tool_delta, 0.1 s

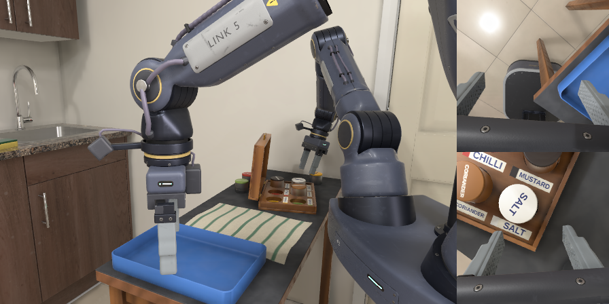R 305 323 1190, -29 95 -8, -27 0 96, 68. L -82 229 430, 0 100 0, -12 0 99, 110. Base. Camera 411, 0 21 98, 100 -1 0

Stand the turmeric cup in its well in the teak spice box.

R456525476489504534500 L500501500500500500500 B500500500
